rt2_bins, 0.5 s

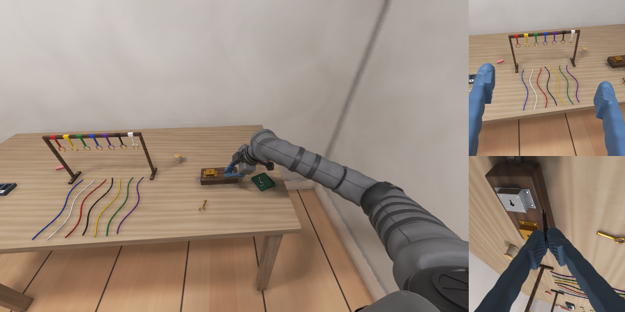R 634 -203 906, 49 32 -81, -86 31 -40, 2. L 389 514 1295, 84 -39 -38, -47 -87 -15, 124. Camera 101 -30 1439, 73 -27 -62, -35 -94 0

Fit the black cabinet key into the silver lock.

0 167 111 135 148 188 140 255 128 128 128 128 128 128 0
